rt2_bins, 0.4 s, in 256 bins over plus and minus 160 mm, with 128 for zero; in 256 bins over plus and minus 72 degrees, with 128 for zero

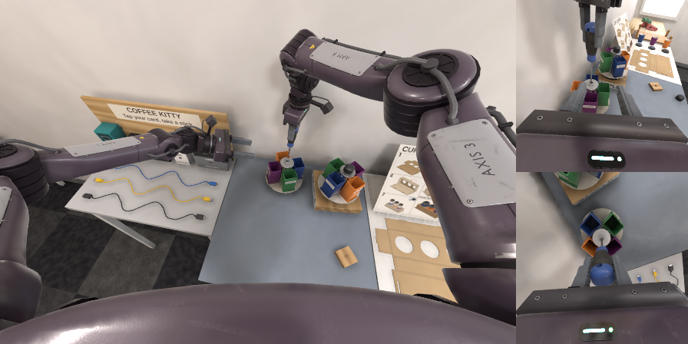R 642 -131 304, 0 0 -100, -87 50 0, 33. L 586 25 286, 13 -93 -34, -99 -14 1, 52. Base. Camera 129 0 791, 58 -1 -82, -1 -100 0

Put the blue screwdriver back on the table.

0 129 128 136 128 128 128 255 129 128 128 128 128 128 134 128 128 128
